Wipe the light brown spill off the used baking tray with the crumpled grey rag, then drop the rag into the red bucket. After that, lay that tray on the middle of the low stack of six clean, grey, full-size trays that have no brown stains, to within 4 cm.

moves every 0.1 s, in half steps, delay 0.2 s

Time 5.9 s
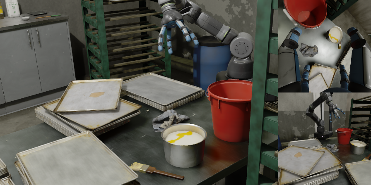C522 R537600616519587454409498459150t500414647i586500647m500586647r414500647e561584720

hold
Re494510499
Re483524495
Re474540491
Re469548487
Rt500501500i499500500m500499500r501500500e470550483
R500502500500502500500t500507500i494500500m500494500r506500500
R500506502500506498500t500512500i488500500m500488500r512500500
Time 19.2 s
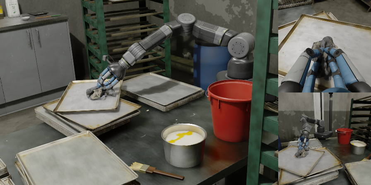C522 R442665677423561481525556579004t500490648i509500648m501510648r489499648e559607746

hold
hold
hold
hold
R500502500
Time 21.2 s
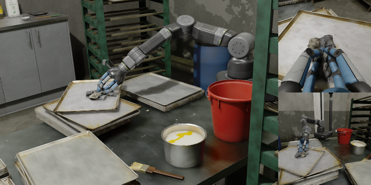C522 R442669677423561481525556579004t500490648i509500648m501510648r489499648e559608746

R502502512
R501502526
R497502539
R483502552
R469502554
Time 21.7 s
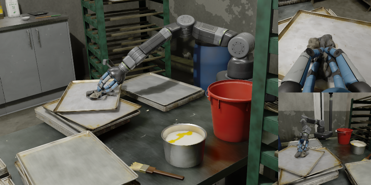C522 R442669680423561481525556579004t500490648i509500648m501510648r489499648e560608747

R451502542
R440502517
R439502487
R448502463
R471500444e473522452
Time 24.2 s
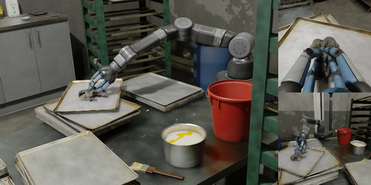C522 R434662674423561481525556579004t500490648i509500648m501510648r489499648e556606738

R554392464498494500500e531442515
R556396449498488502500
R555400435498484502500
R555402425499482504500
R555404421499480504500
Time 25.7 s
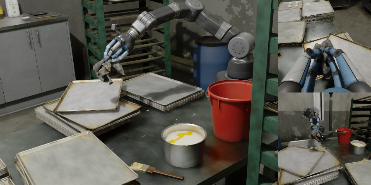C522 R458620648426557465507558581004t500490648i509500648m501510648r489499648e566585738

hold
hold
hold
hold
hold
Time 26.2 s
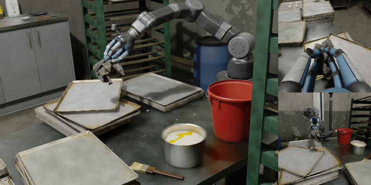C522 R458620648426557464506559581004t500490648i509500648m501510648r489499648e566585738

hold
hold
hold
R505498495500498500500
R514496489502496500500e500502502
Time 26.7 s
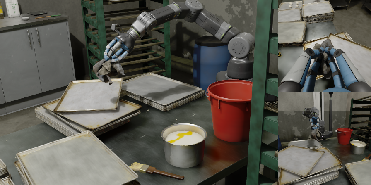C522 R458620648426557464506559581004t500490648i509500648m501510648r489499648e566585738

R528490477502494500500
R542486464502490500500
R561480446500488498500
R575476433500484498500
R591472420502482498500
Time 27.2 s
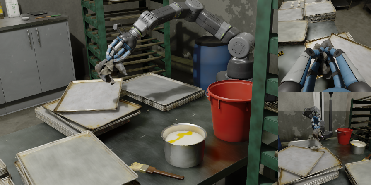C522 R464618643428558461503558582004t500490648i509500648m501510648r490499648e567584738

R600470415502478498500
R605468409502478498500e509480484
R610468411502476498500
R612468414504476497500
R616468422503476495500
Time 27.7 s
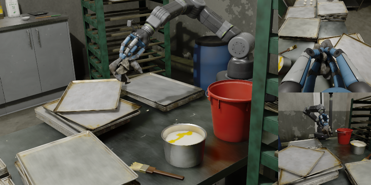C522 R485612625435559452492557582004t500490647i510500648m501510648r490500648e570579735

R621468427503476495500
R624470434505474495500
R630472442505474495500
R631474448507474495500
R633474451505474495500r547500455e504492489
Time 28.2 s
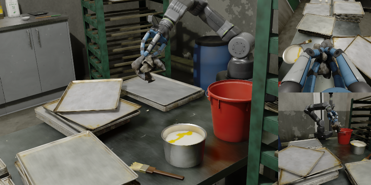C522 R508606611445562444481555581004t500490647i510500648m502510648r490500648e572575732

R633472451507474495500
R636472453507472495500
R636474455507472495500
R637476461509472494500
R638480466509472492500
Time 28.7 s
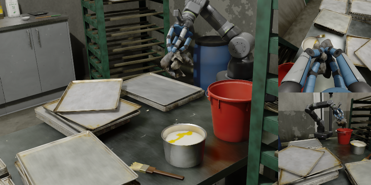C522 R536600601458566438468552579004t500490647i510500648m502510648r490500648e574572729

R638484477511472494500
R640488485513472494500
R639494493515472493500
R638500499517472493500
R627514503517472493500
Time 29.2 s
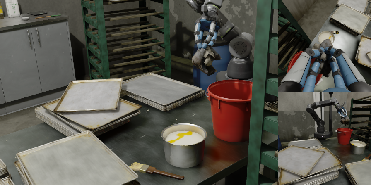C522 R565597595473572437455548575004t500490647i510499648m502510648r490500648e574570724

R611530504517476495500
R588550502515480495500
R567568502513486496500
R543592500513490496500
R526608499511494496500
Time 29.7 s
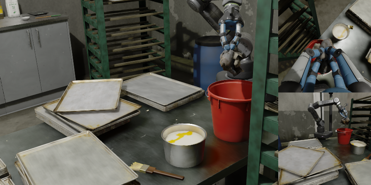C522 R589602596486580442444542571004t500490647i510499648m503510648r490500648e574569719

R512614500511496496500
R504610499509498496500
R500596500508500499500
R500578500506500499500
R500556500504500499500
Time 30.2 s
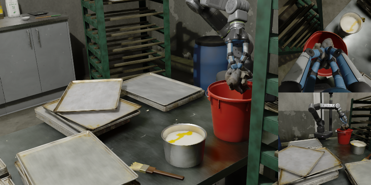C522 R594624596490585448443538573004t500490647i510499648m503510648r490500648e572571716

R500538500504500499500
R500520500
hold
hold
hold
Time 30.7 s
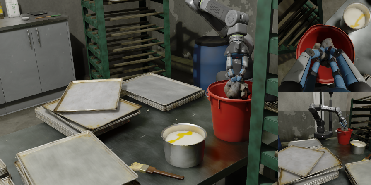C522 R594634596490586451443536574004t500490647i510499648m503510648r490500648e572570714

Rt500534473i453501455m497454456r546500456
Rt500515488i471501477m497472478r528500478
Rt500481501i510501498m497510499r489500499
Rt500444500i554501500m497554500r445500500
Rt500443501i557502500m497558500r441501500
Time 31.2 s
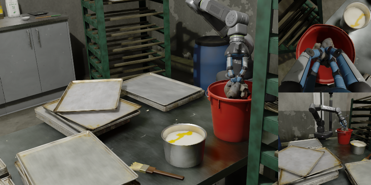C522 R594634596490586451443536574007t500487646i511498647m503511647r489499647e572570714

Rt500458498i552501498m499554497r447501497
Rt500484497i524500496m500525496r476500496
Rt500496499m500509498r492500498
Ri502500499m500501500
hold
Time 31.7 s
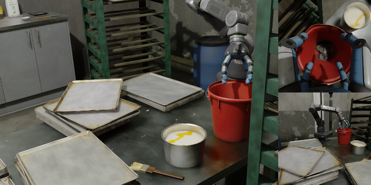C522 R594634596490587451443536574125t500429647i570500647m500571646r429500646e572570714

Rm500499500
hold
hold
hold
R485486505494504501500t500505500i494500500m500494500r507500500
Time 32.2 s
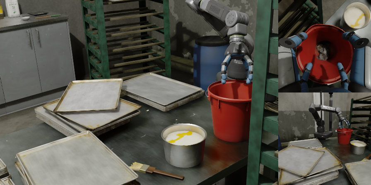C522 R594634596490587451443536574124t500430647i570500646m500570646r429500646e572570714

R470468512487508504500t500511500i488500500m500489500r512500500
R445442520477514506500t500511500i487500500m500487500r513500500
R432424527469518508500i487500500m500487500r513500500
R429424525469518508500t500504499i487500500m500488500r513500500
R443438521475516507500t500504499i488500500m500488500r512500500
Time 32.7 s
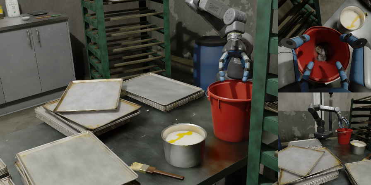C522 R588628598486582445445540574103t500440647i559500646m500559646r441500646e573571723

R464462513485510505500t500506500i488500500m500488500r512500500
Rt500508500i488500500m500488500r512500500
Rt500511500i488500500m500488500r512500500
Rt500512500i488500500m500488500r512500500
Rt500512500i495500500m500495500r504500500
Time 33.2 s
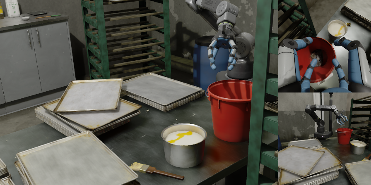C522 R578618601478573435450549572077t500449646i541500646m500542647r459500646e574573732

Rt500511500i495500500m500495500r505500500
Rt500505500i499500500m500499500r501500500
R494502499500502500500t500507498i485500496m500485496r515500496
R484508499500506502500t500501500i499500500m500498500r502500500
R469516500500512502500t500503501
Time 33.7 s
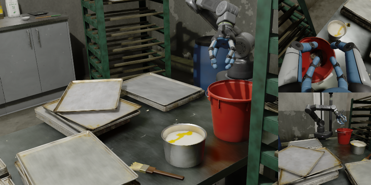C522 R578618601478573435450549572052t500464646i532500646m500532646r468500646e574573732

R455524500500516502500t500501501i503500501m500503501r497500501e505492495
R440532503500522502500t500512496i483500493m500484493r516500493e501496494
R426538505499526504500t500502500i501500501m500502501r498500501e498498490
R412544508499530506500i505500502m500505502r495500502e500496490
R401548514498534509500e504492489
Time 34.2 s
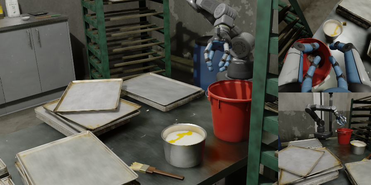C522 R569623601469573438458548577031t500474644i521500643m500521643r479500643e575572730

R390552520498538509500e504492487
R381556528496540511500e506490487
R373558538494542513500e505490485
R368558547493542516500
R366556557493542518500
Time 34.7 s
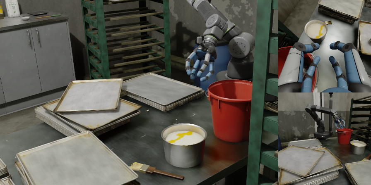C522 R548633605452569446475548584045t500469647i530500647m500530647r469500647e575570728

R366554567491540520500e506490487
R366552578489538520500e508488486
R370548587490534522500e512486486
R375544594490532522500e510488486
R382540601490528522500e510488488
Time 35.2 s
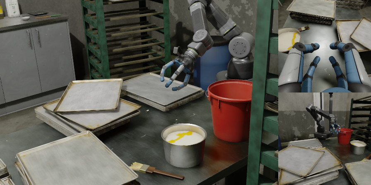C522 R519644618430559460493551586045t500469647i531500647m500531647r469500647e577568725

R390536608488524523500e510488488
R399532614488520521500e512488490
R408526619489518518500e513488492
R419524623491514516500e513488494
R431520624492512514500e515488493
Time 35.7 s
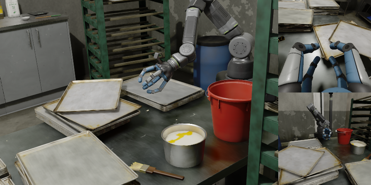C522 R495651640416544470500557582045t500469647i531500647m500531647r469500647e579566723

R442520625492510512500e515488493
R452516625493508507500e517486493
R462516623495506505500e515488495
R471514621496504503500e518486497
R481514617496504499500e516488497
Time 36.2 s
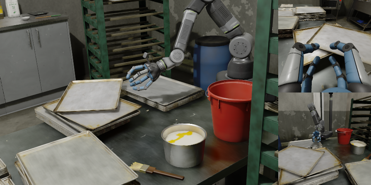C522 R482655666410535474502562578045t500469647i531500647m500531647r469500647e582563722

R486510614495504497500e518488497
R494510609497506494500e516488497
R498508602497506494500e516490497
R503508593499506494500e514490497
R505508584499504494500e512492500
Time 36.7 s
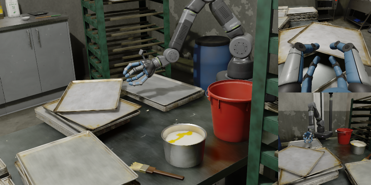C522 R478658689410535476505564577045t500469647i531500647m500531647r469500647e586561722

R507506574499504494500e512492500
R508506566499504494500e510494500
R508504553499504494500e510494498
R508502541e508496499
R505500528499502496500
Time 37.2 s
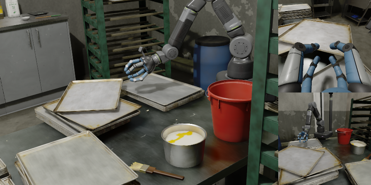C522 R479659706411539478510565576045t500469647i531500647m500531647r469500647e588560722

R503500516500502498500
hold
hold
hold
R498510500500496502500
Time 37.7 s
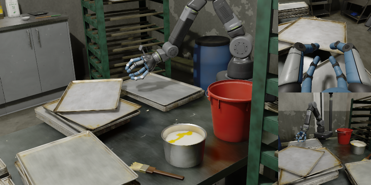C522 R480659711411541479512565575045t500469647i531500647m500531647r469500647e589559722

R499522504499492504500
R496544509498484509500
R494562513496476511500
R490572512496472513500
R484570511496474513500
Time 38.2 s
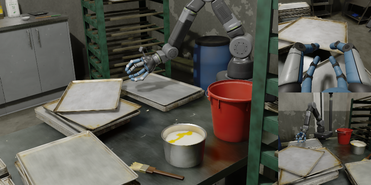C522 R479663711411538474506566575045t500469647i531500647m500531647r469500647e583564726

R472554505498480509500
R462536501499488506500
R453518497
R448508495
R447502498
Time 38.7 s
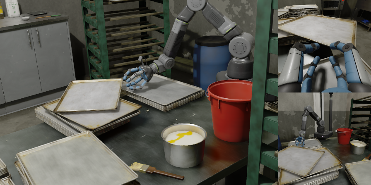C522 R474675712414531460490567574045t500469647i531500647m500531647r469500647e572576735

R447498500
R449500499
R451498499e480520493
R461500499e482516493
R471498499
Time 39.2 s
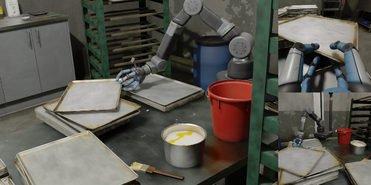C522 R464675712414531460490567574045t500469647i531500647m500531647r469500647e568580735

R484500501500500500500
hold
hold
hold
Rt500503500i497500500m500497500r503500500
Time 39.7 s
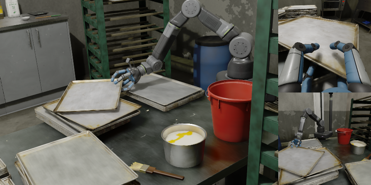C522 R459675711414531460490567574045t500469647i531500647m500531647r469500647e567582734

R500502500t500505500i495500500m500495500r505500500
Rt500505500i494500500m500494500r505500500
R500504500t500505500i494500500m500494500r505500500
Rt500505500i494500500m500494500r505500500
R500504500t500505500i494500500m500494500r505500500
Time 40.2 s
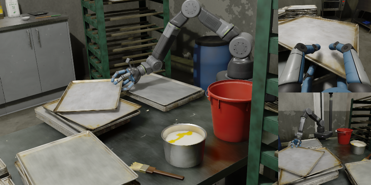C522 R459676712414531460490567574036t500474647i526500647m500526647r474500647e567582734

Rt500505500i494500500m500494500r505500500
R500504500t500505500i494500500m500494500r505500500
Rt500505500i494500500m500494500r506500500
Rt500505500i494500500m500494500r506500500
R500502500t500505500i494500500m500494500r506500500
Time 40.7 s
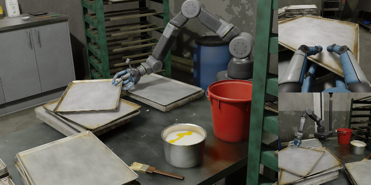C522 R459676712414531460490567574019t500482647i518500647m500518647r481500647e566583734

Rt500505500i494500499m500494499r506500499
Rt500505500i493500499m500493499r506500499
Rt500500499i499500499m500494499r506500500
Rt500499499m500499499r503500500
Rt500514492i480501488m500481488r517500489
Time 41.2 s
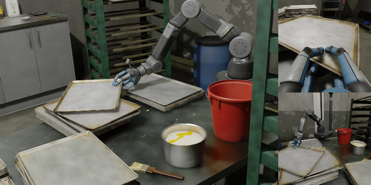C522 R459677712414531460490567574007t500488647i512499648m500510648r489500647e566583734

Rt500526484i465501474m500467474r532500474
Ri465502474
Rm501468475
Rt500523485i466503473m501466472r532499474
R502500500498500500500t500527480i461503466m501461465r537498467
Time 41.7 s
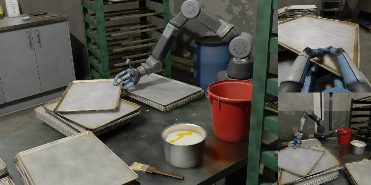C522 R459676711414530460489567574001t500491645i509498646m499509646r492501645e566583734

R502496500494500503500t500529477i458503461m501458460r540498462
R502488500489500508500i458504461
R500476502482500513500t500524482i463504469m501463468r535498470
R500466500477502518500t500520487i468505476m501468475r530498477
R500460500472502523500
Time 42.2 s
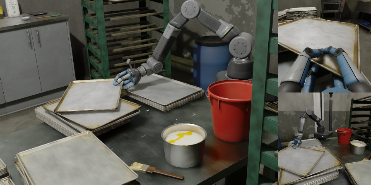C522 R459675711413526459487569571000t500492645i508498646m499508646r492501645e566584736

R500452500474502523500i468502475m500468475r529498477
R500448502476502523500
R500442500481500518500t500522485i467501473m499466473r531498476
R500442500484500515500t500525482i463502468m499463468r534498471
R500446500488500510500t500528479i460503462m498460463r537498465
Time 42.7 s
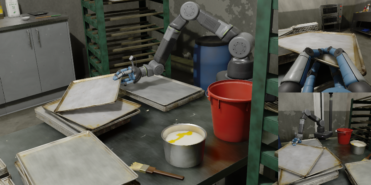C522 R459666711410505458477578558000t500491645i508498646m500508645r492501645e566586740

R500456498489500508500t500528478i458502460m498459461r539498463
R500472500493500505500
R500484500495500507500
Ri458503459
R500498500495500505500t500528477
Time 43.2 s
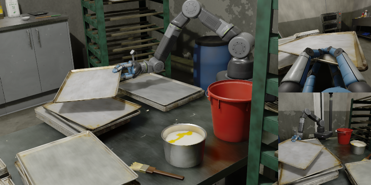C522 R459657711410499457474580553000t500492645i508498646m501508645r492502645e569583740

hold
hold
R505500505497498505500m497459462
R514500512497496505500
R531502527497494505500
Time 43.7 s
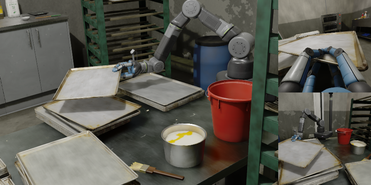C522 R459657712410497457473581552000t500493645i508498646m501508645r492502645e569584741

R548504540496490503500
R567506555496486503500e523490524
R584510568496484503500e528490531
R593512574497482505500e531494535
R598512582497480505500i458503458e533498545
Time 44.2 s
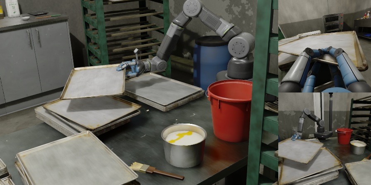C522 R470658720413497451469581550000t500493645i508498646m501508645r492502645e572582745

R601512583497480505500e533504547
R603512585496478503500e533506547
R603512583496478503500m497460463e531510545
R603512583496478503500e531514545
R601512583497478505500e529518546
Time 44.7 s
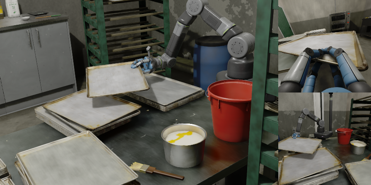C522 R488660735419497441463580546000t500493645i508498646m501508645r492502645e579582753

R601512585497480505500m496460463e529522546
R601514585497480505500e527526546
R603514583496480503500e527528546
R601512583496478503500e527530546
R598514580496480503500i458503457e526534544
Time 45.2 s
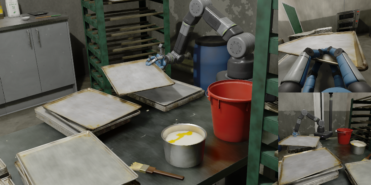C522 R509663752429497430456580541000t500493645i508498646m501508645r492503645e584586762

R589518573496482503500e524538542
R576524561498484502500m499459461e519540537
R560532548498488502500e512540532
R541538533500490502500e507540527
R524546520500494500500
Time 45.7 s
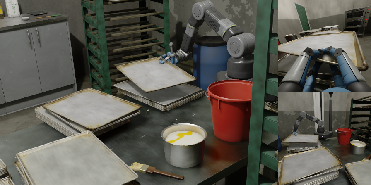C522 R528667767439497421451579536000t500493645i508498646m501508645r493503645e589594770

R510550510504496499500
R505552503508500499500
R500548500514500497500
R500542498520500496500
R500538500525498493500
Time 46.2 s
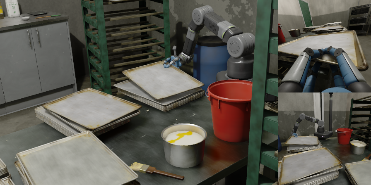C522 R533677771442502419450578538000t500493645i508498646m501508645r493502645e588600773

R500530500529498493500r538498464
R500524500527500493500i459501461
R500518500521500494500
R500512500515500495500i459502461
hold
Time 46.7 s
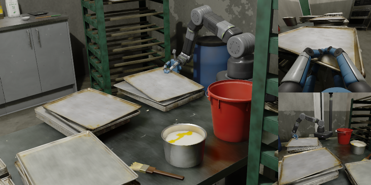C522 R533684770442519421453571552000t500493645i508498645m500508646r493502645e586597770

hold
hold
hold
R500502500504500499500t500515490i476501483m500476483r523499484
Rt500499500i499500500m500499500r501500500
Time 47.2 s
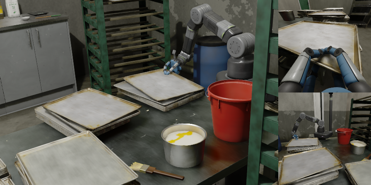C522 R533685770443522421454570554000t500493645i508498646m500508646r492502645e585596770

Ri501500500m500501500r499500500
Rt500499500i501500500m500501500r499500500
Rt500495500i506500499m500505499r495499499
Rt500488501i511501500m501511500r489498500
Rt500483501i516501500m501516500r484498500
